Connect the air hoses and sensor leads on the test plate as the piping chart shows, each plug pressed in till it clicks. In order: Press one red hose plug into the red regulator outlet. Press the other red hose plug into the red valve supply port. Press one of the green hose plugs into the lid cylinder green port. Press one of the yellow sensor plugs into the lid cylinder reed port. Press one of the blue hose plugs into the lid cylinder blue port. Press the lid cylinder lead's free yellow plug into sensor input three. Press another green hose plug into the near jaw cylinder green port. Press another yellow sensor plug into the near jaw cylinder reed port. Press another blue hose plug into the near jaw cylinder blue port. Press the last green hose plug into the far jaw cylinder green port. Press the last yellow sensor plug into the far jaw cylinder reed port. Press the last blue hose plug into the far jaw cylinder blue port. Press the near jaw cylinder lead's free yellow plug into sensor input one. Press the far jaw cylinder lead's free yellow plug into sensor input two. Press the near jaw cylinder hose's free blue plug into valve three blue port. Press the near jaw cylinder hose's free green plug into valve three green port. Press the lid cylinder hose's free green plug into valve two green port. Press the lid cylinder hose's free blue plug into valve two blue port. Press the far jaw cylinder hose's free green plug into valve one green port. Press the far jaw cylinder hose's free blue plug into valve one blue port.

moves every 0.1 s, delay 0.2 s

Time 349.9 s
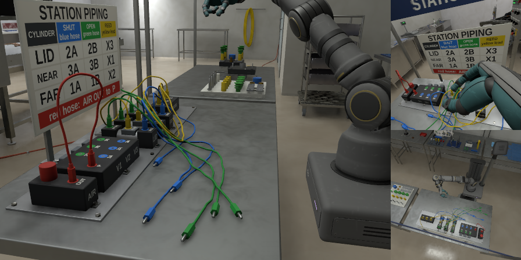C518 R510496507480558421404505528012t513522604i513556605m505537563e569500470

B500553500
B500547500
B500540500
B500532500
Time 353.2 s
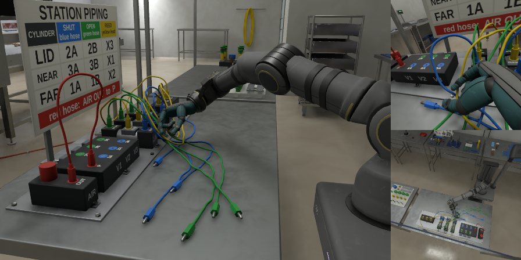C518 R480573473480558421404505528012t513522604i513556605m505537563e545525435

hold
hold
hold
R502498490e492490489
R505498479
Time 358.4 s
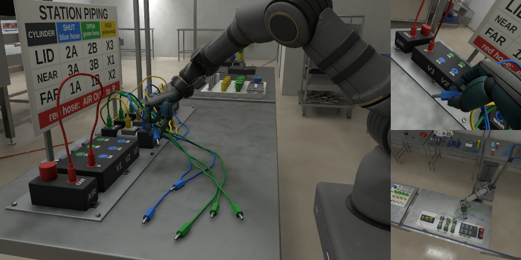C518 R475566450491596473400491503000t506530604i515548605m505538553e542497400

R499489495518494500500
R499489495519494500500t505513496
R498490495518494501500
R496490496518494501500
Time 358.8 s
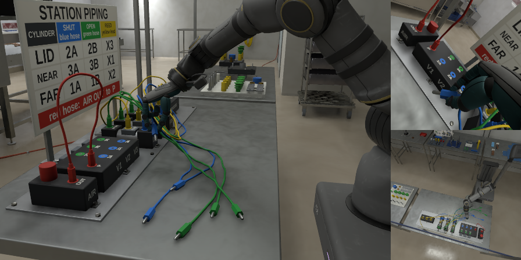C518 R474561449491600496401491493002t509529605i513550605m505538553e545492394

R494491498518494501500
R489494501517494500500
R484496504517495500500
R479500508516495500500
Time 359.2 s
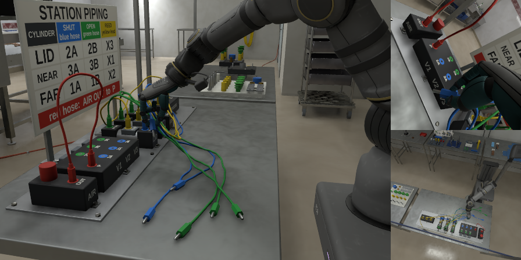C518 R473558448489598517402492483002t510529605i513550605m505538553e549488389

R476502511515495501500
R473503514514495501500t503515495i502487495
R471504515514495501500t504518494i503485494e480518502
R470505515513496501500t504520493i503483493e479520502
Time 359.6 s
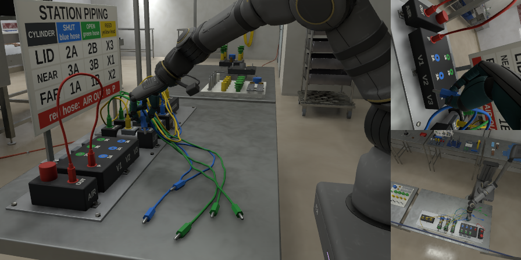C518 R467557451487593536403496476003t511529605i513550605m505538553e547490388

R471507515512496501500t504522492i503481492
R476511514509497501500t504524490i503479490
R482514513t504525490i502478490
R490511509t505520492i498481492
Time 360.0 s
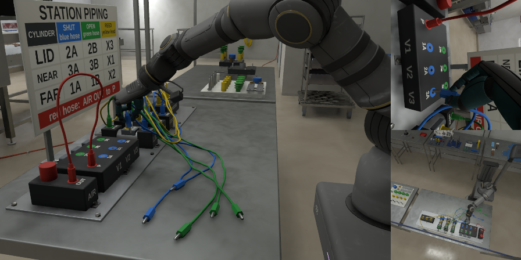C518 R456559456484586549404499470002t511529605i515550605m505538553e539497389

R495506505501500500500t506513496i498488496
Rt506511497i497490497
hold
R501499500t506513497i500488496
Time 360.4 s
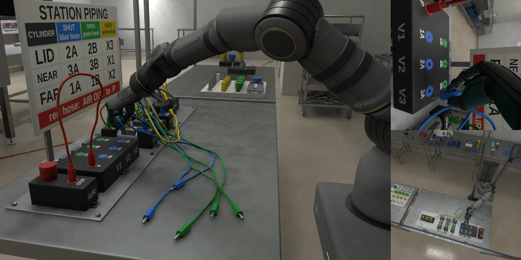C518 R451563460483583553405501469000t507531604i519548606m505538553e536502391

hold
hold
hold
R500500500501500503500
